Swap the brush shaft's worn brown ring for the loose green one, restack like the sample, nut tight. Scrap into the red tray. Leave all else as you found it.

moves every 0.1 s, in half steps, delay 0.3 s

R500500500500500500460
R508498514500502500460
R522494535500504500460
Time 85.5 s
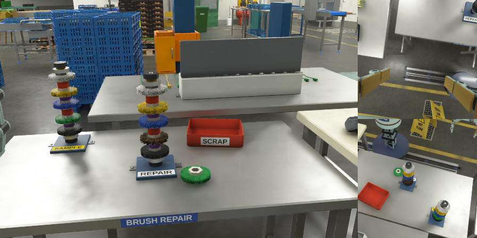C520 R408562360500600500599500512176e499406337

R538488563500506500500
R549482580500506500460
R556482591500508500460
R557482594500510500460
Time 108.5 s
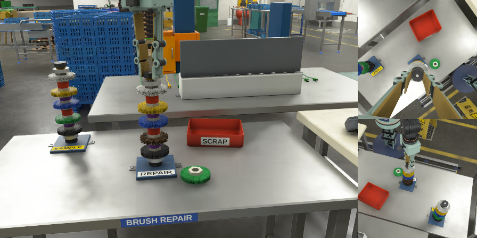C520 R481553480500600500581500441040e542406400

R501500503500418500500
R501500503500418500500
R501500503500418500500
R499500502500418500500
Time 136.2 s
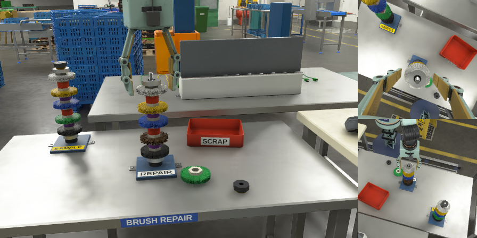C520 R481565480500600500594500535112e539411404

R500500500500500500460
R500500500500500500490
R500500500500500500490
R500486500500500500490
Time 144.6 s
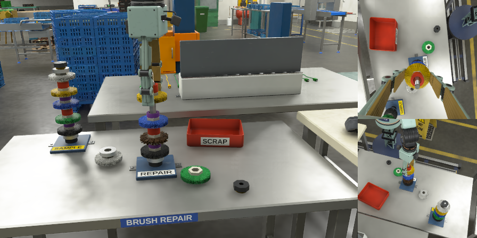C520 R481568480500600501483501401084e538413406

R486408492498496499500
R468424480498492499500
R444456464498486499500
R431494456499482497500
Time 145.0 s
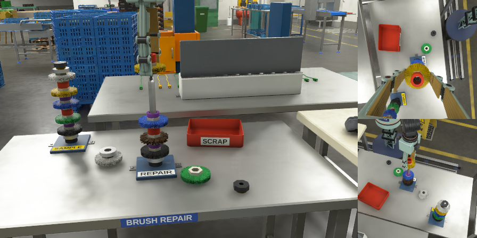C520 R480547480499600501483500401084e543404399

R432530457501478498500
R445558467500478500500
R463576477499480502500
R471586482498480503500
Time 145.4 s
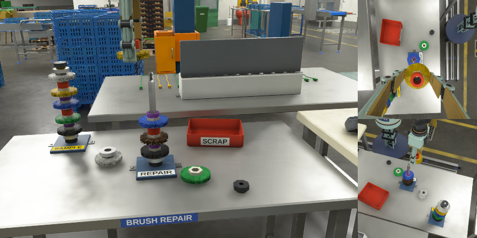C520 R469539472501600500495500400084e539402393

R477588485500482504500
R478588485501482503500
R478588485501482503500
R477588485501482503500
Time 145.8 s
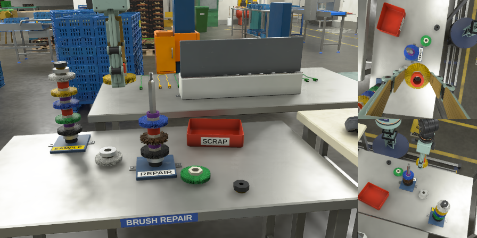C520 R460556467501600500511500401084e530409394

R477588485501482503500
R477588485502482501500
R478588485502482501500
R478586485501482503500
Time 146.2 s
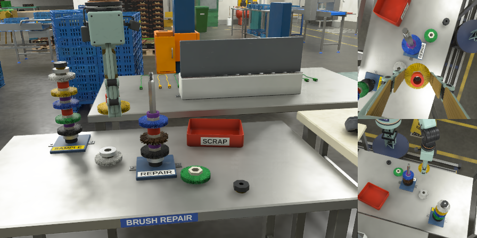C520 R455575464500600500524500403084e523418398

R477586485501482503500
R477586485499484502500
R477588485500484500500
R478586485502482501500
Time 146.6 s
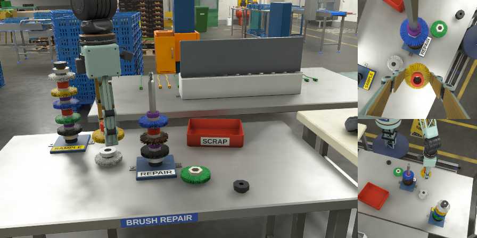C520 R450594461500600500537500407084e514429401

R477586485503482504500
R482576487501486503500
R488560493501490503500
R495536497
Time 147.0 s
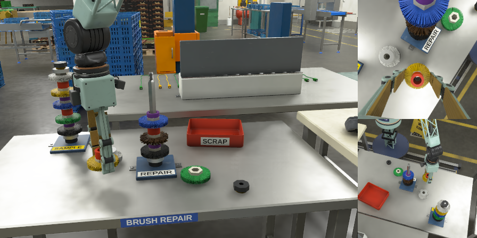C520 R445613457501600500549499413084e506442403

R498516499
hold
hold
hold
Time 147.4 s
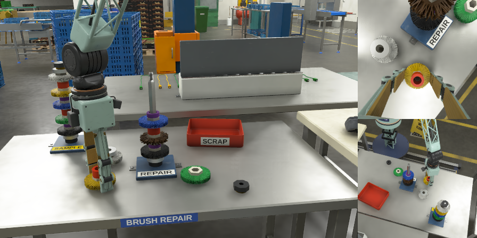C520 R443624456500600500554500416084e501451405

R500502500500500500528
hold
hold
hold
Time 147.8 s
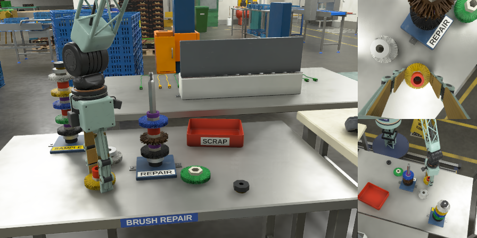C520 R443624456500600500554500416084e501451405

hold
hold
R502496501
R507476504500498500500
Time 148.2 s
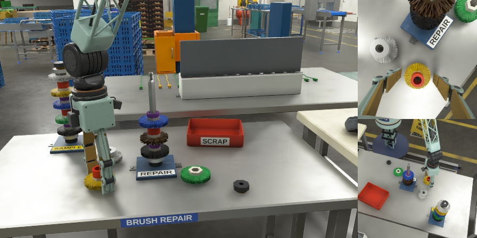C520 R443625456500600500554500416112e501451405

R512452507500494500500
R521426512500490500500
R530414517500488500500
R541408521498488499500
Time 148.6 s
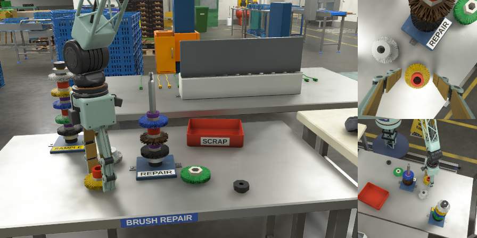C520 R444621457500600500555500417112e502450405

R549412523498486499500
R558420528499486497500
R566426530499488497500
R573440537499488497500
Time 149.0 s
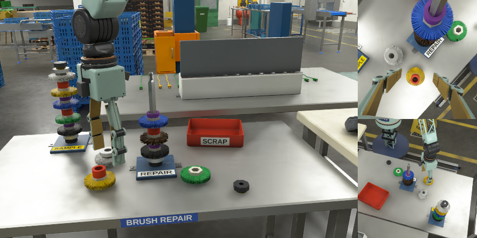C520 R451603460499600501562501422112e511436403

R580456545497486496500
R579478556497486496500
R571502561499486497500
R554516551499490497500
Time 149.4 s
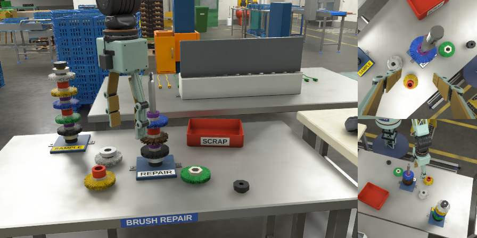C520 R466588467499600501570502429112e523423404

R537518537501492498500
R518512521501496498500
hold
hold
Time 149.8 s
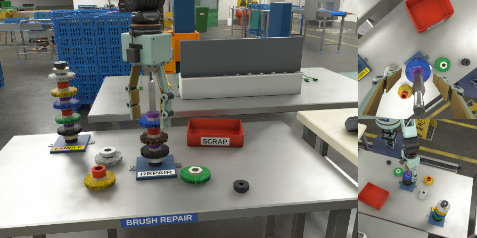C520 R480588479499600499576500435112e532422411

hold
R500500500501500498460
R500500500500500500460
R498500499500500500460
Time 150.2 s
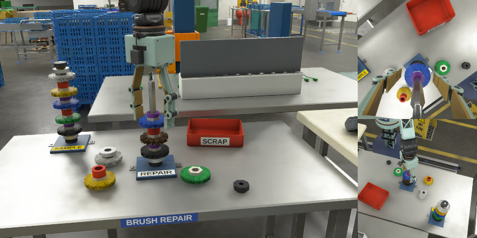C520 R481589480500600500577500436112e533424413

R500500500500500500460
R500500500500500500460
R500500500500500500490
R500496500500500500490
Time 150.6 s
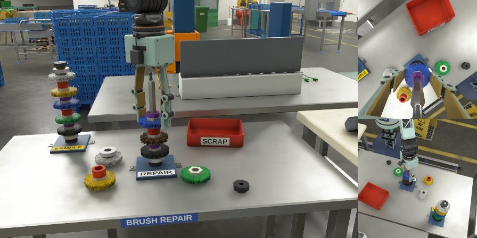C520 R481589481500600500577500436084e533424413

R500474500500500500490
R500446500
R500418500
R500406500
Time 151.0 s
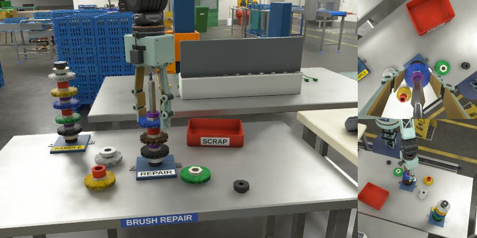C520 R481589481500600500577500436084e533424413

R500398500
R500398500
R500400500
R498400499
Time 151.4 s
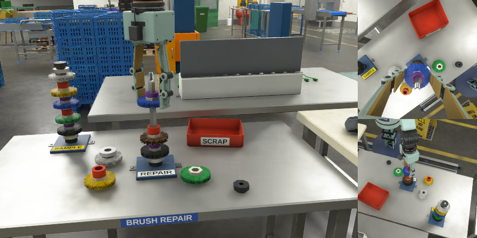C520 R481571480499600500577501436084e537415407

R498402495
R499406490500498500500
R498416478500494500500
R499430465498490499500
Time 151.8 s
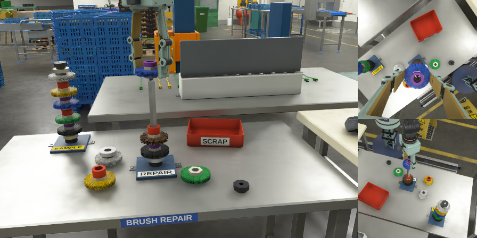C520 R481549480500600500577500436084e542405400

R497464457499486497500
R495500456498486499500
R496540463498486499500
R499562469498488499500
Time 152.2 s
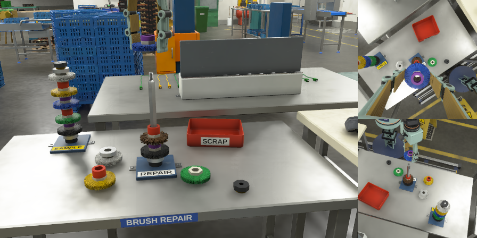C520 R481532475499600501581501441084e547397392

R497572473498488499500
R499572474499488502500
R499574474499488502500
R499572474500488500500
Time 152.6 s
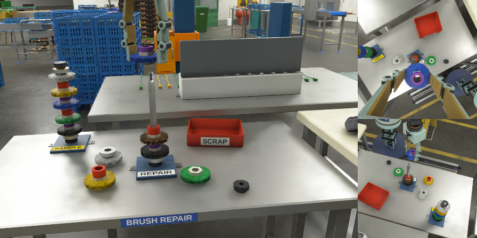C520 R480542467500600500586500449084e545395389

R496570475500488500500
R497572473500488500500
R499574474500488500500
R499572474500488500500
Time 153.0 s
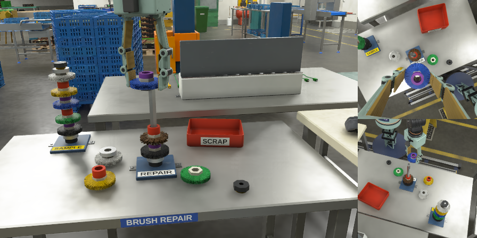C520 R479557461500600500590500457084e541399391

R499570474499490502500
R497570473501490503500
R498570471500488500500
R497572473500488500500
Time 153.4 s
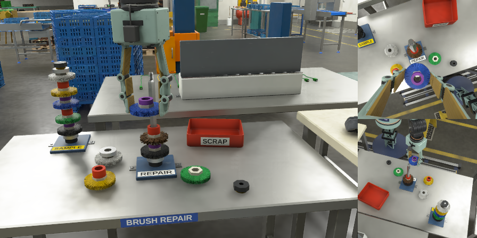C520 R479574455501600500594499466084e535405394

R499572474500488500500
R499572474499488502500
R499572474501488503500
R499572474500488500500
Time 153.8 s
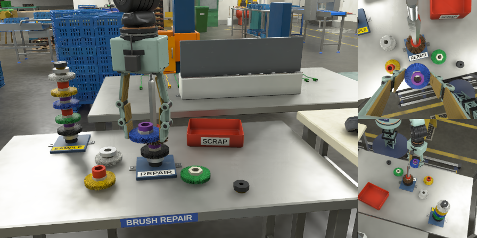C520 R478589450501600500597499474084e529411396

R497570473500488500500
R497572473500490500500
R499572474502490501500
R499568477501490503500
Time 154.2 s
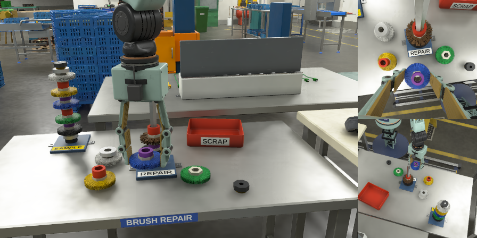C520 R478605444500600500599500483084e523419399

R500558484499492502500
R500542491
R500522496500498500500
hold
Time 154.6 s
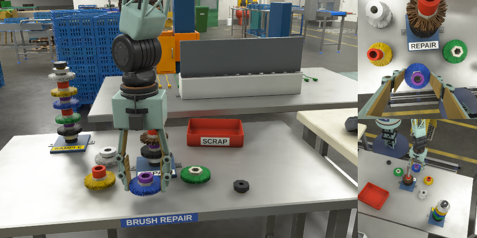C520 R478620439500600500600500491084e516429402

hold
R500502500500500500528
hold
hold
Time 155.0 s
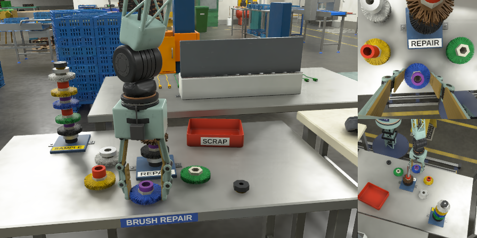C520 R477624438500600500600500492084e513433404

hold
hold
hold
R500496500
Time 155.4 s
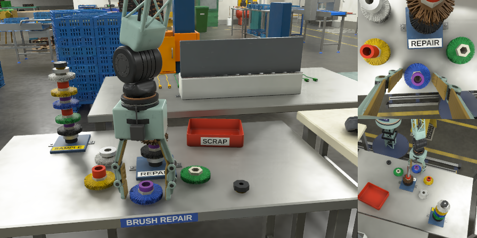C520 R477625438500600500600500492111e513433404

R504484509503492499500
R509468521504482500500
R515450531509474500500
R517438539511468501500
R516432541511464501500
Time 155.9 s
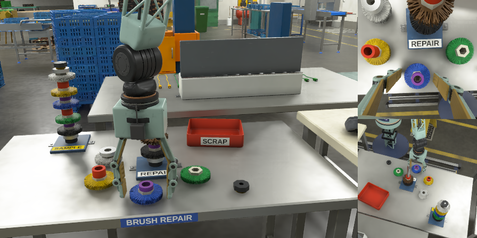C520 R478623439500600501600500494112e514432403

R518434542512466500500
R518434542512466500500
R518432542511464501500
R518434542510464503500
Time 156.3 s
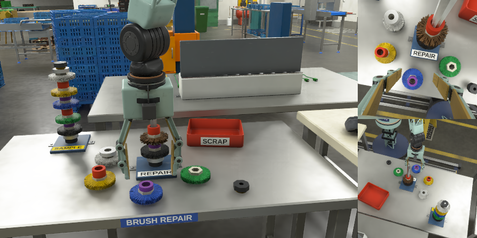C520 R481611447498600507598501517112e521422401

R516434541510466503500
R516436541510466506500
R516444541510466506500
R511456538509468505500
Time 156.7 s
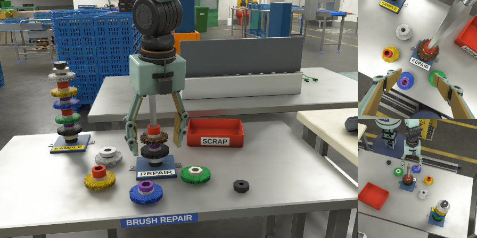C520 R485597455493599514590500543112e531412399

R506468533506470506500
R504480530506472506500
R503492527506474506500
R499500522506476506500
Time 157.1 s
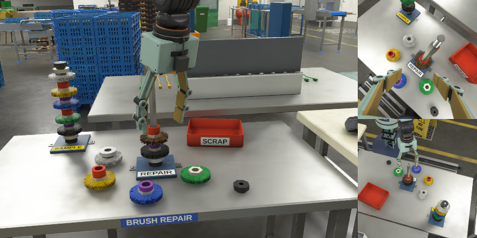C520 R488584464485597518576500565112e541404398

R497504521505476507500
R495510520505478507500
R494516519505478507500
R492520518503478506500
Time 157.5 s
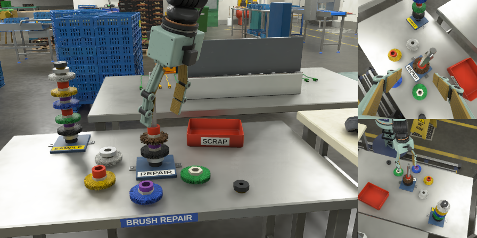C520 R488582470477596518562500579112e546403401

R492526518503476506500
R488534516502476508500
R485542519504474509500
R484550521506472510500
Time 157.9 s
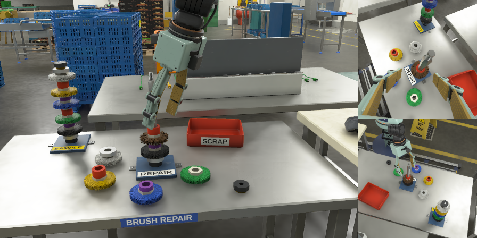C520 R487585474470594516548500588112e548407406

R482556520503472511500
R486548517501476510500
R489532512502482508500
R493516505
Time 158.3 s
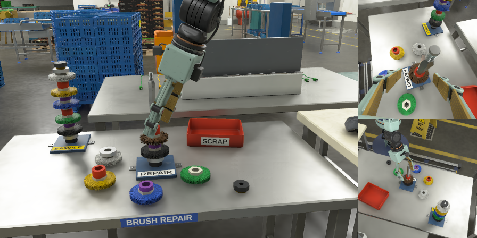C520 R484594478463592512530500596112e548416415

hold
hold
R500500500
R500500500500500500460
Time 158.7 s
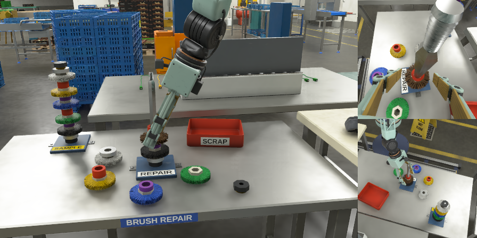C520 R482602480457590507517500599112e548424422

R500500500500500500460
R500500500500500500460
R500500500500500500460
R500500500500500500460
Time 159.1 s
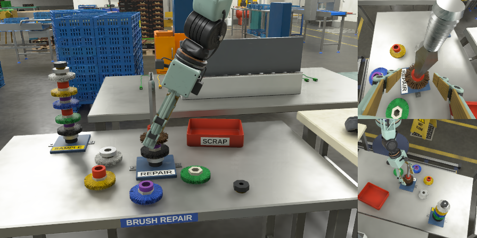C520 R482602480457590508517500599112e548424422

R500500500500500500490
R500492500500500500490
R500468500500500500490
R500442500
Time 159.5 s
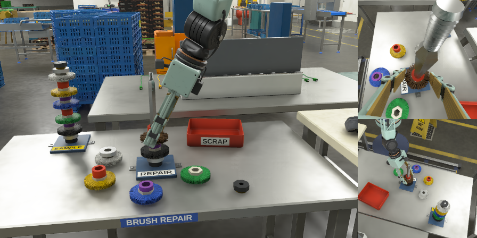C520 R482602480457590508517500599084e548424422

R500418500
R500406500
R500398500
R500400500
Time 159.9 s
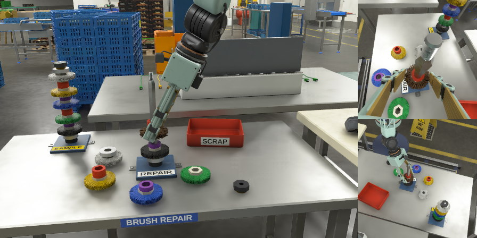C520 R482595480456590508517500599084e549419420

R500402500
R500400500
R500400500
R499402502
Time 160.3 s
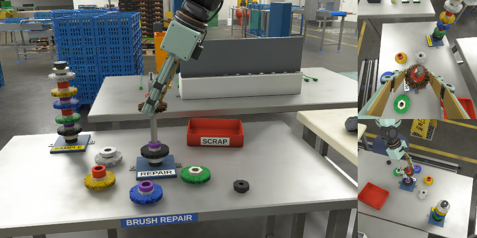C520 R482574480457590508517499599084e555406409

R501404503
R510412510498496499500
R526436531500488500500
R540470550499480502500
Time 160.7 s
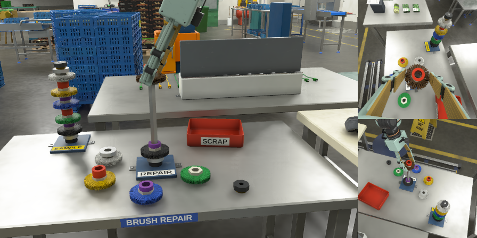C520 R482553480456590508517499599084e561395399

R551506561498474503500
R553532560499472502500
R547556554500472500500
R541568546502474501500
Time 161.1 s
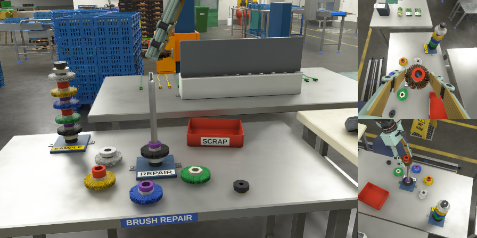C520 R487539486457590504509500600084e566392398

R539572545502476501500
R540570543502476501500
R540570543503474499500
R538570542503476499500
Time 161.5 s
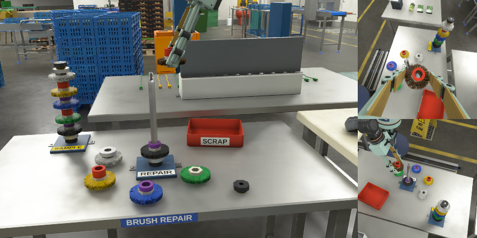C520 R497549497457590494487501599084e570404414

R538568542503476499500
R538570542502476501500
R539570545502476501500
R539570545502476501500
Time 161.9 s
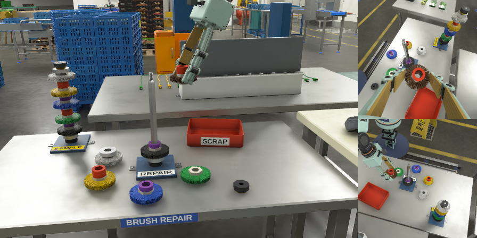C520 R506564507458590486468501595084e572418429

R538568542503474499500
R538568542503474499500
R537570544503476499500
R540570543503476499500
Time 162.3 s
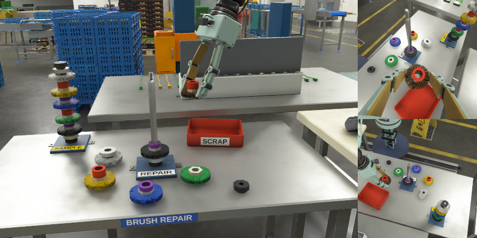C520 R514579516462589477450501587084e574436442

R540570543502476501500
R536566541502476501500
R530556533502480501500
R521540523503486499500
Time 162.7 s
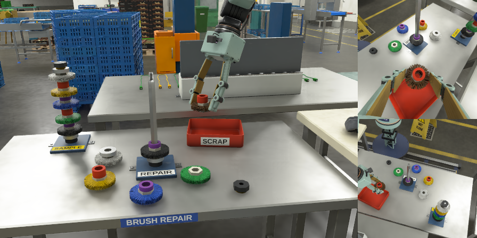C520 R523594525467590470434501575084e576456453

R511520513
hold
hold
hold
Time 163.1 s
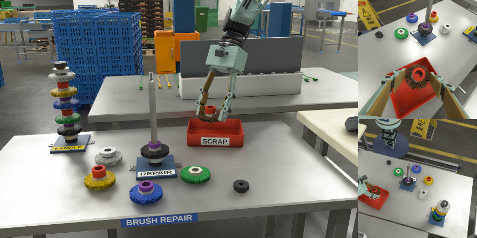C520 R530605532472589465423501564084e577475460

hold
R500520500
R500544500
R500562500
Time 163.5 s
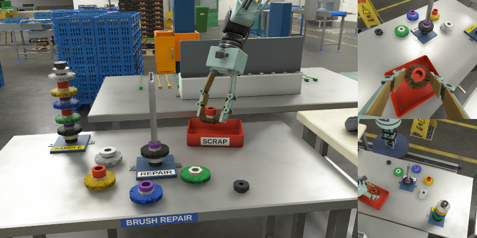C520 R530606533472590466423500564084e577474460

R500560500
R500550500
R500538500
R500518500
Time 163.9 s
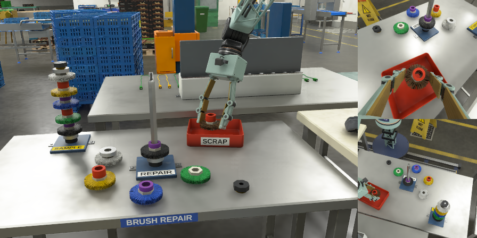C520 R530614533472590465423501564084e577481462

R500504500
hold
hold
R500502500500500500514
